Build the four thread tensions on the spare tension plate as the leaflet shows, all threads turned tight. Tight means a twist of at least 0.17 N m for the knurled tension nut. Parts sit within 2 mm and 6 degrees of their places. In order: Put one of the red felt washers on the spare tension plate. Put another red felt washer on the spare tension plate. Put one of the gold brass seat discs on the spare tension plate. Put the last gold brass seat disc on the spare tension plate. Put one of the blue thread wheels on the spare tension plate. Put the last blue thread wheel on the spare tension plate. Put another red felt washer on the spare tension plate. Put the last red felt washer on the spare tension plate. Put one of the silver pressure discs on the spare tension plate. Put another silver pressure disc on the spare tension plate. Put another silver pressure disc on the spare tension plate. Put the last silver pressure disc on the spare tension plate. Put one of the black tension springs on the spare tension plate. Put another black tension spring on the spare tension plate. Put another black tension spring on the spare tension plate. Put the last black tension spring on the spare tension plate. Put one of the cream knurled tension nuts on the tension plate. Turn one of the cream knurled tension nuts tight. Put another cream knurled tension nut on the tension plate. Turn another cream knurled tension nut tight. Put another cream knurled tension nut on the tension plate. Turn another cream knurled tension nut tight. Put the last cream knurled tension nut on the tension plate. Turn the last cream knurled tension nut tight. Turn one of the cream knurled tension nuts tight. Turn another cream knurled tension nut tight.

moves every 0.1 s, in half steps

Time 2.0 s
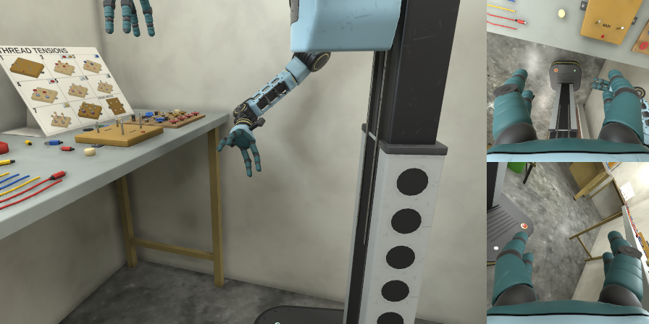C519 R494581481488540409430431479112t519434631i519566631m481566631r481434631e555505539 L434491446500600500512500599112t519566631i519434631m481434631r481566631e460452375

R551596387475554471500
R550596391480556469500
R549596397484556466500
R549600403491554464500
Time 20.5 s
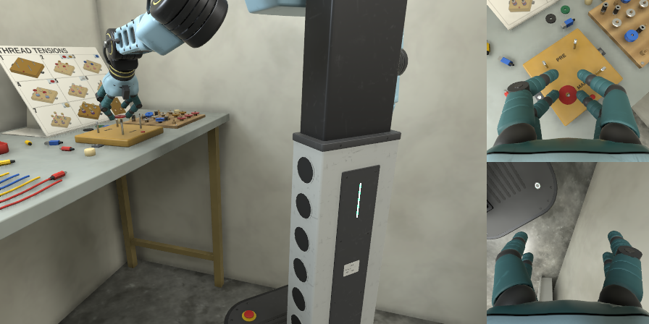C519 R586641507492598520501480598112t519434631i519566631m481566631r481434631e594512486 L409541477464576554583500555026t519521631i519479631m481479632r481521631e475487388

hold
L500498500
Lr500496499
hold
Lm500503498
hold
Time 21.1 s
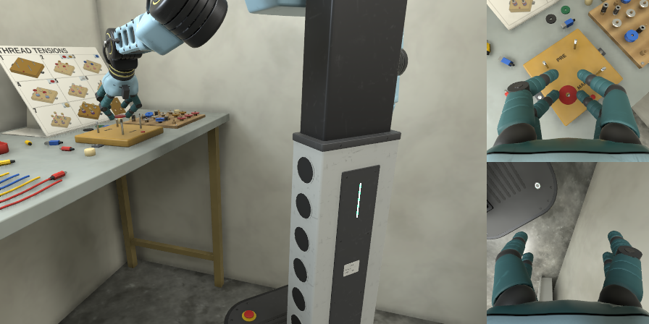C519 R586641507492598520501480598112t519434631i519566631m481566631r481434631e594512486 L409540477464576554583500555026t519521631i519479631m481479631r481522631e475487387

hold
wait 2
Lr500495499
hold
Lm500504500
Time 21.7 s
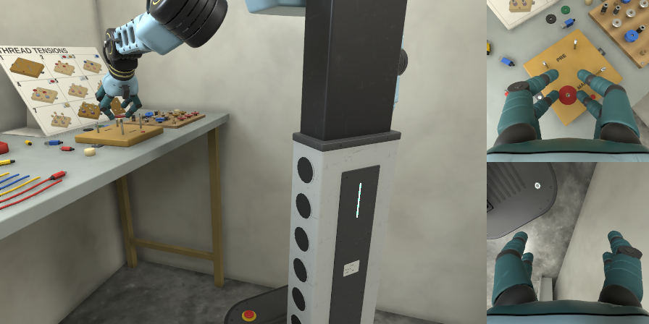C519 R586641507492598520501480598112t519434631i519566631m481566631r481434631e594512486 L409540477464576554583500555026t519521631i519479631m481479630r481521631e475487387

Lm500504500
hold
hold
L504500501
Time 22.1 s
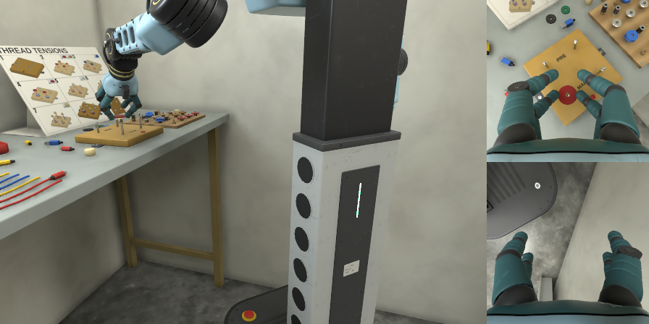C519 R586641507492598520501480598112t519434631i519566631m481566631r481434631e594512486 L409540477464576554583500555026t519521631i519479631m481478631r481521631e475487387

L506502500
hold
Lm500505499
hold
